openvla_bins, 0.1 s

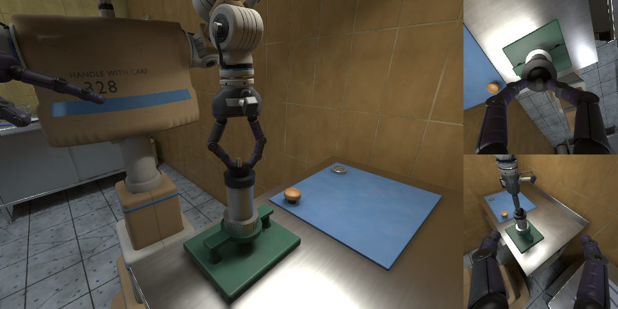R -231 -68 306, 89 43 16, -2 37 -93, 126, tips 0 -74 146, 0 74 147. L 12 16 448, 2 93 37, -96 13 -26, 27, tips 0 17 141, 0 -27 148. Base. Camera 414, -4 -92 -38

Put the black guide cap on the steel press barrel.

128 128 128 128 128 128 255 128 128 128 128 128 128 128 128 128 130 166 144 25 128 134 131 128 120 132 128 128 128
